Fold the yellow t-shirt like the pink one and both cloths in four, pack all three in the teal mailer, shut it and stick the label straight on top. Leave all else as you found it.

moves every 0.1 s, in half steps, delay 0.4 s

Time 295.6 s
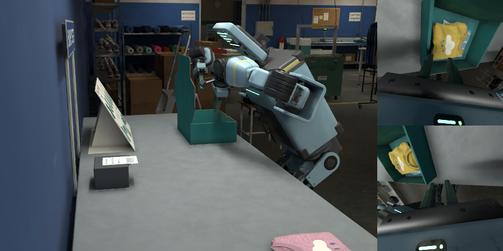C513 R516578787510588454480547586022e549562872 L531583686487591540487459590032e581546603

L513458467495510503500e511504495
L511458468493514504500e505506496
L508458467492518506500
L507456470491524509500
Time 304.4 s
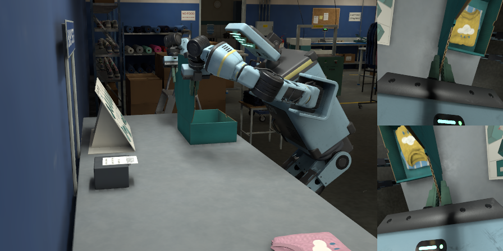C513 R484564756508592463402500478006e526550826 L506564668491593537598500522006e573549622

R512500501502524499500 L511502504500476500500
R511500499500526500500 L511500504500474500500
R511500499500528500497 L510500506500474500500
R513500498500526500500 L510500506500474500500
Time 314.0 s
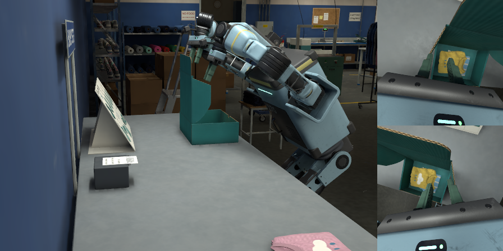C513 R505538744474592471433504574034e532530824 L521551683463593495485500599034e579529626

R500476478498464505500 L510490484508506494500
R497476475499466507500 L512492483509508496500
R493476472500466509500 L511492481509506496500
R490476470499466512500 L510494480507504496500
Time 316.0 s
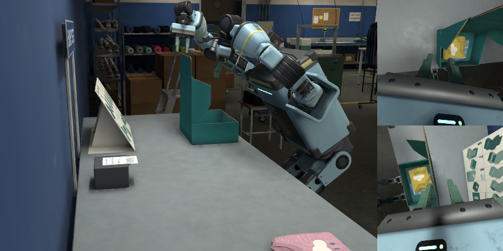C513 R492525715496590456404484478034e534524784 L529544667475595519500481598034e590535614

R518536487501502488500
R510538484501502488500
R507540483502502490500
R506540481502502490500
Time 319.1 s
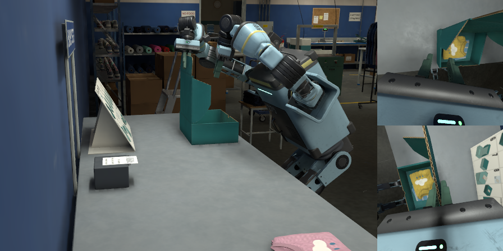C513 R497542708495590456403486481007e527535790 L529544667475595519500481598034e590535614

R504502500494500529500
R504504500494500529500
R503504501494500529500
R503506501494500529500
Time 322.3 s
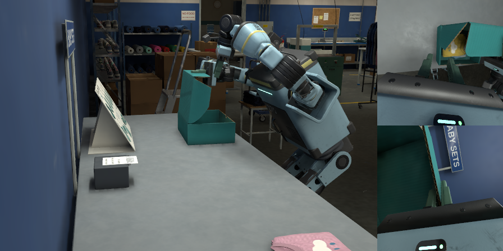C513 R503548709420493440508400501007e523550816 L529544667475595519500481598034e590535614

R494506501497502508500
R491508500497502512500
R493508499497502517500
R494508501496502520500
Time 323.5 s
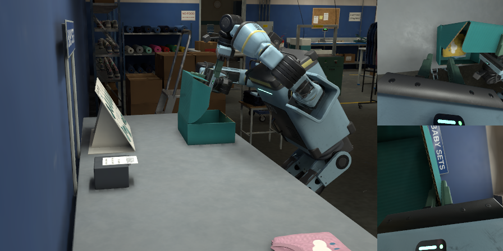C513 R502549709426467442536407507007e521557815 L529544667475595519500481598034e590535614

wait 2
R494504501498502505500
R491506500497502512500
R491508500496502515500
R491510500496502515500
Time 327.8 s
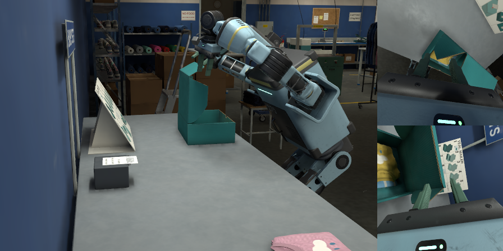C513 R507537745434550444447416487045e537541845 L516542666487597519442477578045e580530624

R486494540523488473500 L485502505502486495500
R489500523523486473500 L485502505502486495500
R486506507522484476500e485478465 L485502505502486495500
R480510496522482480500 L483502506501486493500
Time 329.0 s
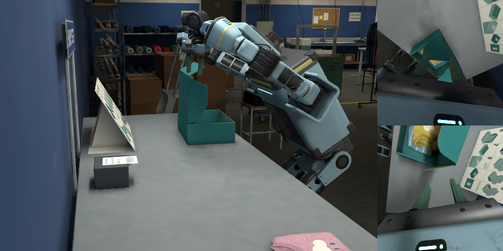C513 R494539759491594468431471434045e532534831 L506543670494598520418484555045e572528636

R488508486 L496500502
hold
hold
R500500500500500500500
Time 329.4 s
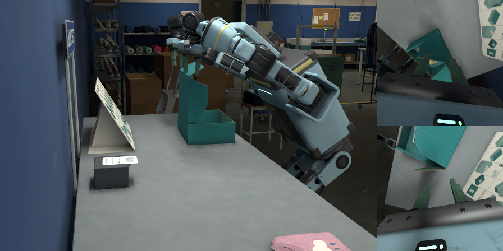C513 R486544752504598479436486425045e528533812 L503543671496598520413486548045e569527640

hold
hold
R503506501 L500506500
R504512503 L501514502
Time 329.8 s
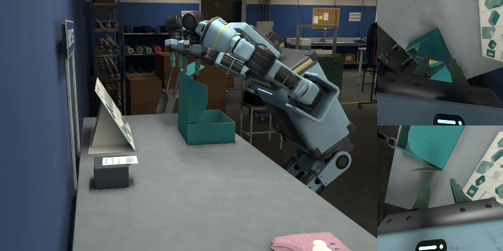C513 R485544751505598480436488424045e528533808 L503543672496598520413487547045e569527640

R505516502499500503500 L501520502500502500500
R506520499 L501524502
R508526498499502503500e498512523 L502528504501502502500
R508528498e497514521 L501530506
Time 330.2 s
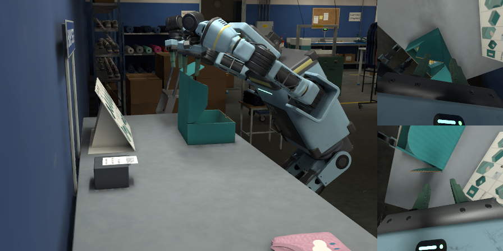C513 R486545751505598480436488424045e528533808 L503544671496598520413487547045e569528640

R507528496498502501500e495516518 L501532506501502502500
R505530493499502503500e497514517 L500530509
R505530491 L501530511
R504526489 L499530512498502501500
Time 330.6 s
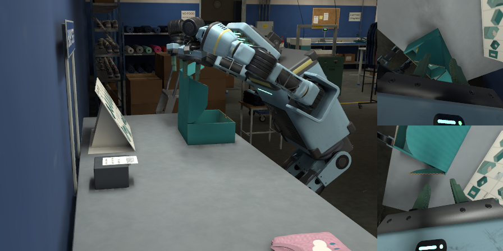C513 R487550751503598480436486425045e527536813 L503550672495598520414486548045e569530637

R505520484 L499524516
R507512479 L498514523500500500500
R510506475 L500506527e498492510
R509502478 L502502526e498492510
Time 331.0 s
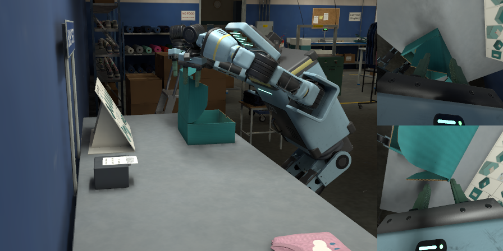C513 R488556749501598479435485425045e526539816 L503556674495598521414485549045e570534634

R508500480 L502500523
R506500486 L502500517
R505500491 L501500511
hold
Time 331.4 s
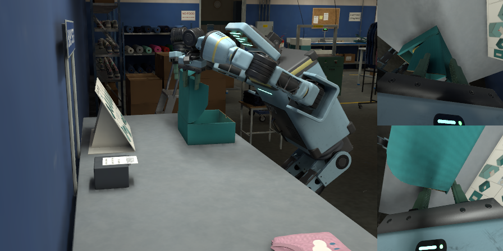C513 R490559745502598479435485425046e525540815 L503559679495598520414486549045e569534634

L501500502
hold
hold
hold
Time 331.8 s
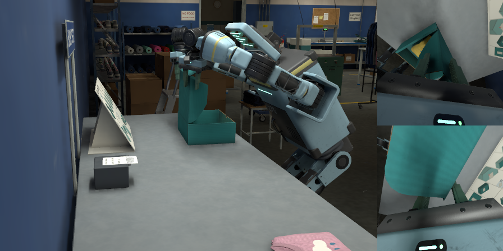C513 R491559742502598480435485425046e525540813 L503559682495598520414486550046e568534636

hold
R507500501499500503500 L505500502501500502500
R512500503497500504500 L512502501500500504500
R517502503498500505500 L517502503499500507500
R521502503497502508500 L522502505500500509500
R526504503498502510500 L527504505500500509500
R529506504498500510500 L529506504500498509500
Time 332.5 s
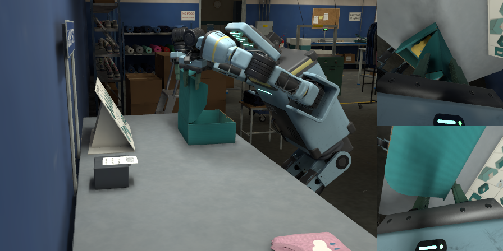C513 R491559742501598479436485425046e525540813 L504559682495598520414485550045e569534635

R529508506498500510500e508498530 L529506506500500509497
R529510506497500508500 L528508506498500510500
R529510506498500510500 L527510505498500510500
R527510505498500510500 L527512505498500510500
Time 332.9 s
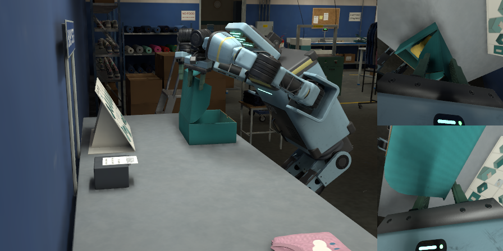C513 R496560743495597478436480426046e526541818 L509560683488597519415480550046e573534630

R527512505498500510500 L527514505500500509500
R527514505498500510500 L527516505500500509500
R526514503498500510500 L527516505498500510500
R524514504498500510500 L527516505498502510500
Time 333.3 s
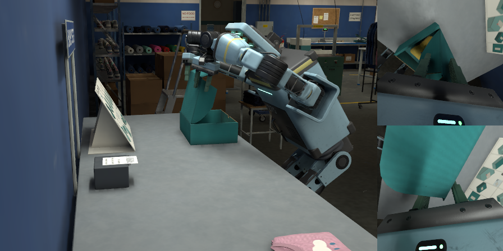C513 R502562744488596477438474426046e527541825 L515561684481596518417474549043e578535624

R524516504498500510500 L524518504498502510500
R524518504498500510500 L524520504498500510500
R524518504497500508500 L524520504497500508500
R522518505498500510500e508500521 L522520505499500507500
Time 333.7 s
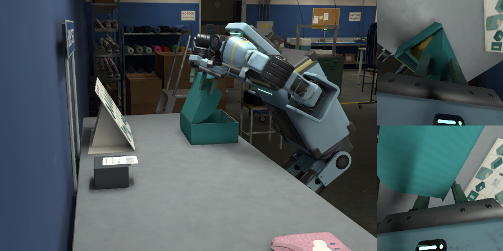C513 R508565745480595476440468426046e529543829 L520564685473595517419468549043e582536619

R522520505498500510500 L522522505500500509500
R520520504498500510497 L521522503498500510500
R517520503497500508500 L520522504497500508500
R516520501497500508500 L517520503499500507500
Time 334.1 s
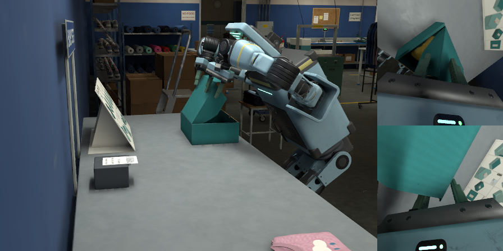C513 R513568746473593474443463427046e530544833 L526568685465593515422462550043e586537615

R513516500498500505500 L512518503498502505500
R509512500500500504500 L507514501500500504500
R504506500 L503508501501500502500e505498497
R500502500500500500503 L500502500500500500503
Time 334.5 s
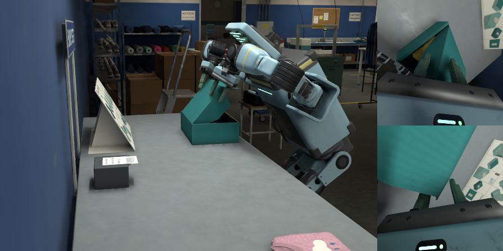C513 R517573747466590473446458427043e531545836 L530572686459590514425457550043e589539613

L500500500
R500500500
L500500500500500500497
hold
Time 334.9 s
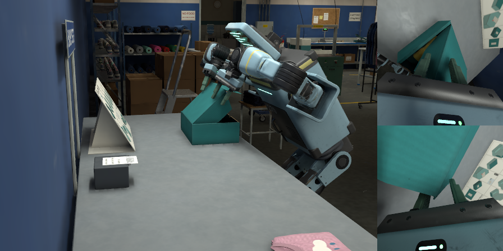C513 R519575747462588472448455427043e531545837 L532575686455588514427455551043e591540611

L500500500500500500496
hold
hold
hold
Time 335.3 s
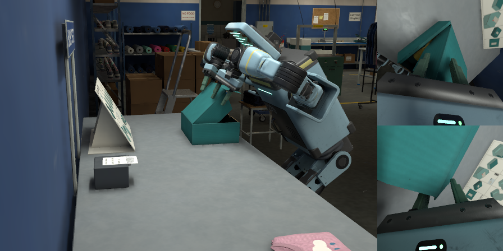C513 R519575747463589472448455427046e531545837 L532575686455588514427455551046e591540611

hold
R508508503500500496500 L509510500501500493500
R518518505502500490500 L520518499501500488503
R521522506502498486500 L522522500501498484500
R519522506503498483500 L521522498503498483500
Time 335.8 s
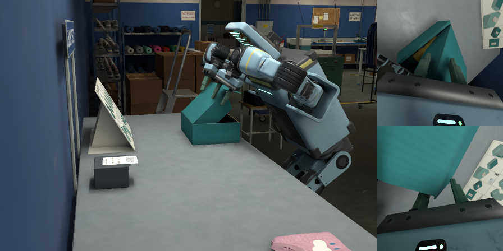C513 R519575747463589472448455427046e531545837 L532575686455588514427455551042e591540611

R517524507503500483500 L520524499503500483497
R517522507504500485500 L517522498503500483500
R509514505502500490500 L511514499
hold
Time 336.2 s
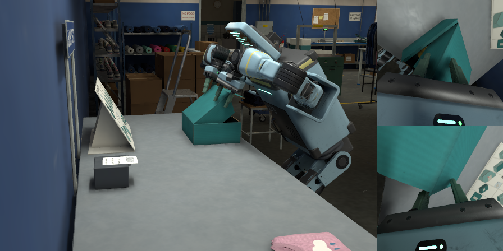C513 R523579748470591473445460427046e531547838 L536579686463592514423461550046e591540611

hold
hold
L500502500499500498503
hold
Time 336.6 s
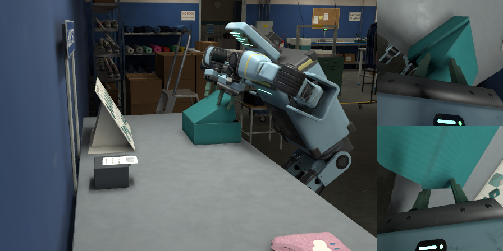C513 R525582750478594474442467426046e530549838 L539582686471594516419467549043e591542610

L500500500
hold
R502500499
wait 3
R500492504502500499480
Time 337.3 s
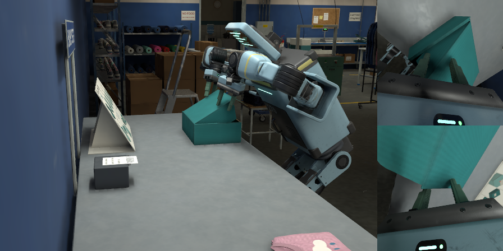C513 R525582749478594475442467426046e530549838 L539582686472595516419468549046e590542611

R497484508501500497500
R496474511498498496500
R497468512498498496500
R497462512499500494500
R499460512498500492500e510482506
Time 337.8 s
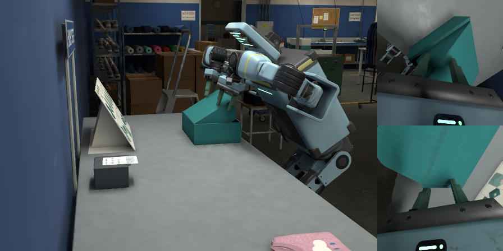C513 R525581750479594475441467426040e530549838 L539582686472595516419468549046e590542611

R505464506497508488500
R516474501494516483500
R529482495494520478500
R539488492493522477500
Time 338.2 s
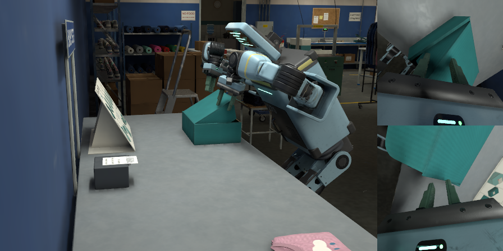C513 R525574753483595474441469426026e532547840 L539582686472595516419468549046e590542611

R546490489493522477500
R549492487494524478500
R548496483495524480500
R545500482495524480500
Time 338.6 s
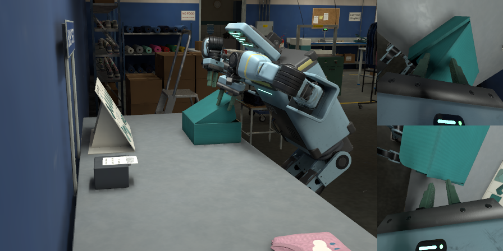C513 R529568752492595471429474435026e533545840 L539582686472595516419468549046e590542611

R542506482497526479500e501488493
R540512478499526480500
R540516476501524484500
R535520476500522487500
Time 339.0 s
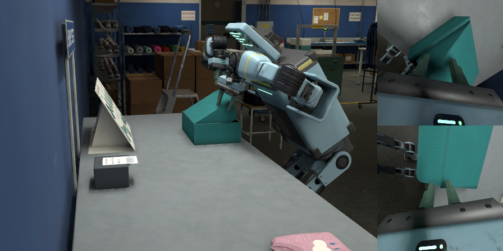C513 R540567749502594467415484450026e533543840 L539582686472595516419468549046e590542611

R531520476500520487500
R525518479499518489500
R521516483500514491500
R516512488499510494500
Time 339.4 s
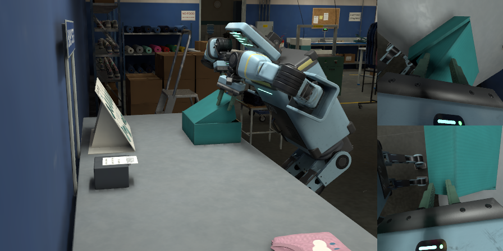C513 R548570744507594466405496468026e532541837 L539582686472595516419468549046e590542611

R508506494
hold
R500500500
hold
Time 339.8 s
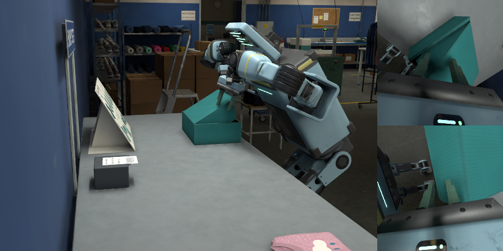C513 R554574740510593465402503480026e531540833 L539582686472595516419468549046e590542611

R500500500502500499474
hold
R500500500500500500500
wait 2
R504502498
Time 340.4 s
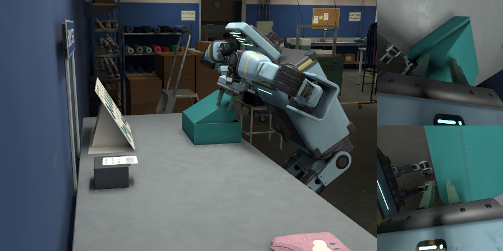C513 R554574740511593464402504481021e531540833 L539582686472595516419468549046e590542611

R507504496
R511508495
R512510497
R511514495
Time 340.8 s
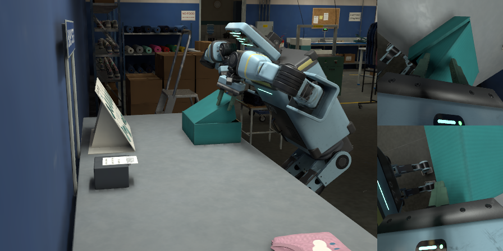C513 R554574740511593464402504481000e531540833 L539582686472595516419468549046e590542611

R507518496
R501520497e500502500
R495520498
R490518498
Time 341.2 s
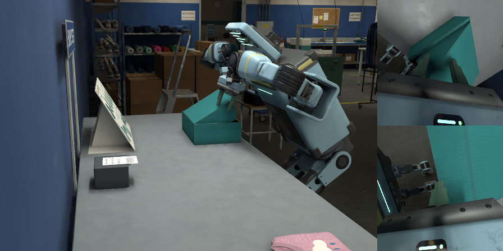C513 R556576739511593464402504481000e530540831 L539582686472595516419468549046e590542611

R488518499
R488518497
R488518497
R487518495
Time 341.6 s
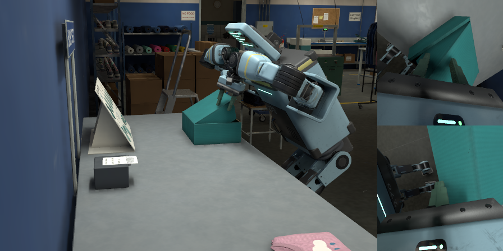C513 R557580738511593464402504481000e530541831 L539582686472595516419468549046e590543611

R485518496
R483516497
R483514497
R483512497
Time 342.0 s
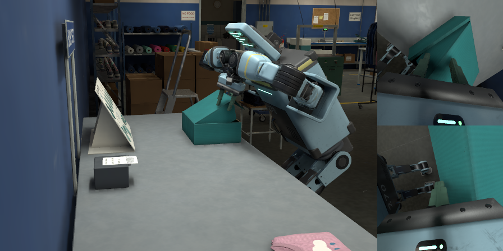C513 R554584738511593464402504481000e529544831 L539582686472595516419468549046e590542611

R485510496
R487508495
R489506496
hold
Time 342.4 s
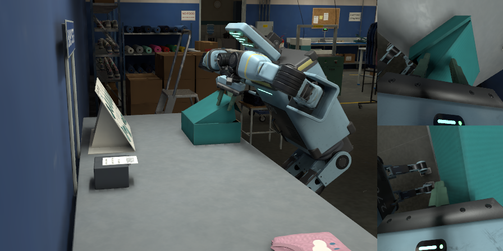C513 R551587737511593464402504481000e528547831 L539582686472595516419468549046e590542611

hold
hold
hold
hold
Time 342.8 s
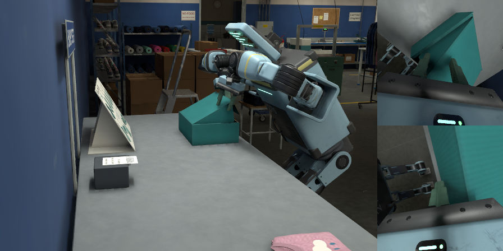C513 R548589736511593465402504481000e528548831 L539582686472595516419468549046e590542611

L496490497502500499534
L493478495501500497500
L486468494502500495500
L479466494501504493500e492484511
L466480499496514493500e478486520
L453496505492524493500
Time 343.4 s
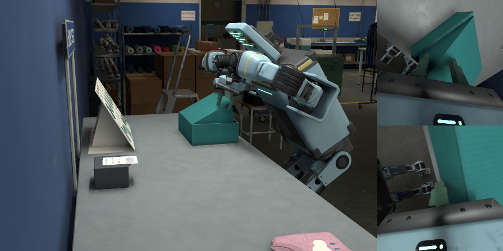C513 R548589736510593465402504481000e528548831 L539581686472595516419468549053e590542611

L446504513490528494500
L444504518491526495500
L446506522493524495500
L447506524493524495500
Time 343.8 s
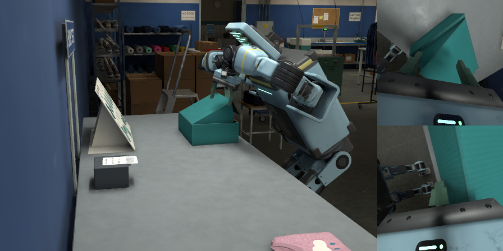C513 R548589736510593465402504481000e528548831 L534575685477596517420472553080e588540613

L447506524494524496500
L448508526492524497500
L448510526494524496500
L449512527495522498500
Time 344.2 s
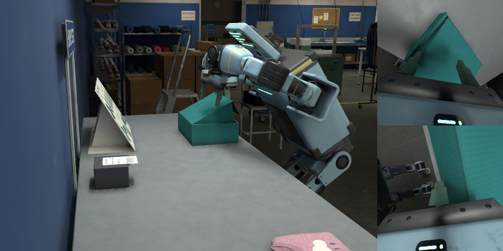C513 R548589736510593465402504481000e528548831 L523576688486598515431480570080e577540622

L450518529496520500500
L452520530496520500500
L454522529497520499500
L454526529497520499500
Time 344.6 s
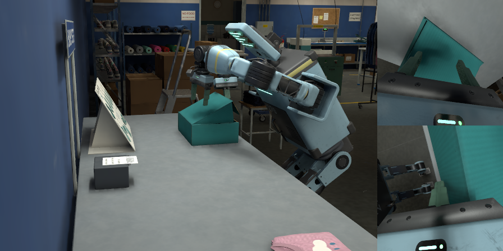C513 R548589736510593465402504481000e528548831 L511577694492599512445486582080e567540633

L459530529495522498500
L466536530495524498500
L474544528496522500500
L484550526497516499500
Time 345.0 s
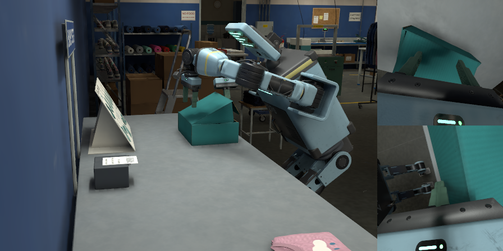C513 R548589736510593464402504481000e528548831 L500582700495599510458488590080e559543645

L491554522498508501500
L495556518
L500554513
L502548508
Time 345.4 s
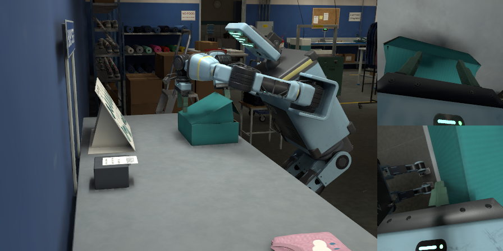C513 R548589736510593464402504481000e528548831 L493590707498600507474492596080e554547656

L504538505e499512494
L505528502502500499500e501506493
L504514500
hold
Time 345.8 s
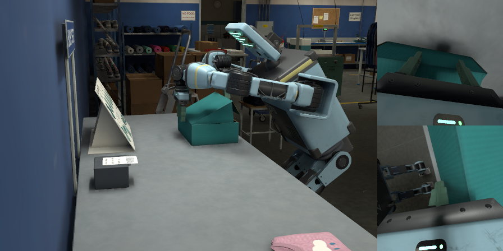C513 R548589736510593465402504481000e528548831 L492602711498600507477493597080e551553658

L503502501
hold
hold
R493500499499498503500
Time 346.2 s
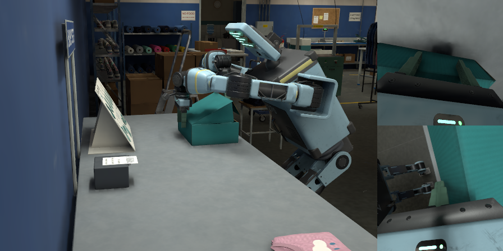C513 R548589736511593465402504481000e528548831 L492608711498600508477492597080e551555657

R486502498498496505500
R483504497497496508500
R483504497496498511500
R486504498496500511500
R488502497496500511500e504490505
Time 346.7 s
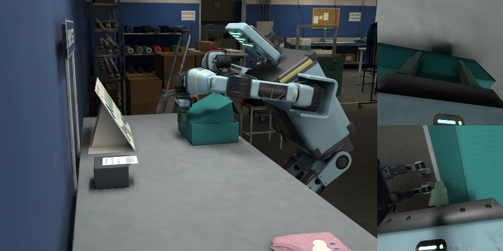C513 R547589736510593464402503480000e528548831 L492608712498600508477492597080e551555657

R493502499
hold
hold
R497506499500500504500
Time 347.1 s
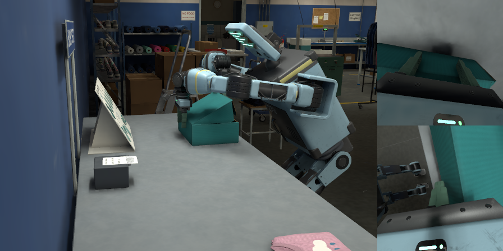C513 R544590736505593462402496478000e528549832 L493608712498600508477492597080e551555657

R497512499501500506500
R497514499501500506500
R497514499500500504500
R500514500500500504500
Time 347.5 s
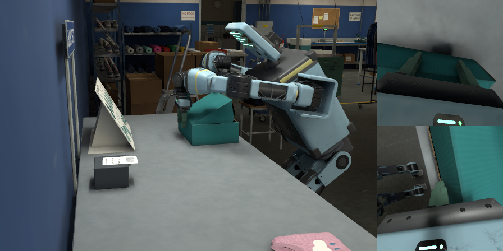C513 R543590735502592461403493478000e528548832 L493608712498600508477492597080e551555657

R500514500500500504500
R503514501499500503500
R503512501
R503508501
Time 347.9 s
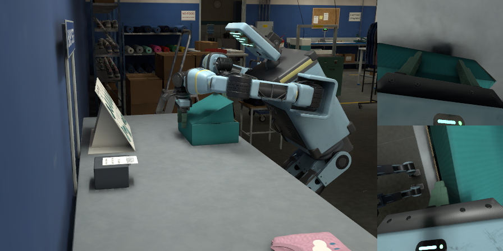C513 R543593735498592462403489478000e528548832 L493608712498600507477492597080e551555657

hold
hold
hold
R498502501
